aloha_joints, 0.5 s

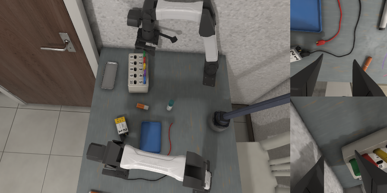R joints 0 24 75 82 87 2, 391 -290 124, -2 6 -100, 4 100 5, 75. L joints 1 23 78 77 91 2, 396 296 112, 2 2 -100, -1 100 2, 72. Camera 351 350 988, 4 -39 -92, -98 -19 4
[0.016, 0.404, 1.369, 1.353, 1.588, 0.029, 0.96, -0.002, 0.420, 1.307, 1.431, 1.515, 0.033, 1.00]

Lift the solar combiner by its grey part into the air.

[0.067, 0.168, 1.603, 1.178, 1.621, -0.177, 0.89, 0.257, 0.198, 1.442, 1.416, 1.452, 0.051, 1.00]
